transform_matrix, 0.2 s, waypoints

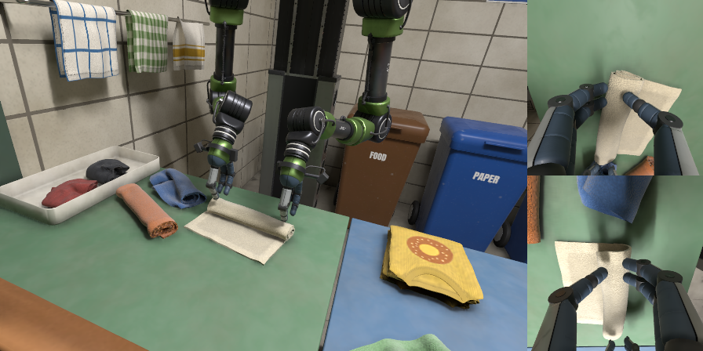R 361 -85 868, 3 0 -100, -100 1 -3, 20, tips 0 -19 146, 12 19 146, -12 18 147. L 370 116 866, 3 0 -100, 100 0 3, 21, tips 0 19 145, 12 -18 146, -12 -18 146. Base. Camera 1011 264 1273, -86 -29 -43, -36 93 8
right matrix: -0.005 -1.000 0.029 0.361 -1.000 0.005 -0.001 -0.085 0.001 -0.029 -1.000 0.868; gripper: 0.020; thumb: 0.000 -0.019 0.146; index: 0.012 0.019 0.146; middle: -0.012 0.018 0.147
left matrix: 0.003 1.000 0.028 0.370 1.000 -0.003 -0.003 0.116 -0.003 0.028 -1.000 0.866; gripper: 0.021; thumb: 0.000 0.019 0.145; index: 0.012 -0.018 0.146; middle: -0.012 -0.018 0.146
base: 0.000 0.000 0.000

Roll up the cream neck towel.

right matrix: -0.005 -0.994 0.107 0.349 -1.000 0.005 0.000 -0.086 -0.001 -0.107 -0.994 0.862; gripper: 0.034; thumb: 0.000 -0.027 0.146; index: 0.012 0.025 0.146; middle: -0.012 0.025 0.147
left matrix: 0.003 0.994 0.106 0.368 1.000 -0.003 -0.002 0.114 -0.002 0.106 -0.994 0.860; gripper: 0.034; thumb: 0.000 0.026 0.145; index: 0.012 -0.025 0.146; middle: -0.012 -0.025 0.146
